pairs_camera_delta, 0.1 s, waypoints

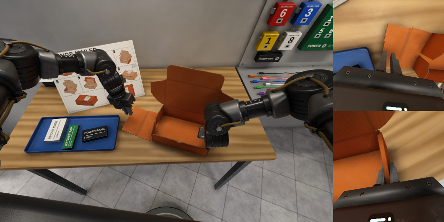R 201 109 744, 17 11 98, 95 23 -19, 9. L -186 6 790, 16 62 77, 94 14 -31, 11. Base. Head 7 53. Camera 697, 0 -61 -79

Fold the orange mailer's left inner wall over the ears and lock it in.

R: position x=+2 y=+1 z=+3 rotation rx=+1.1 ry=+0.5 rz=-0.2 grip=-9 | L: position x=-28 y=-6 z=+8 rotation rx=-1.5 ry=+1.6 rz=-1.2 grip=-11 | base forward=+0 left=+0 turn_left=+0.0 | head pan=-0.5 tilt=-0.3
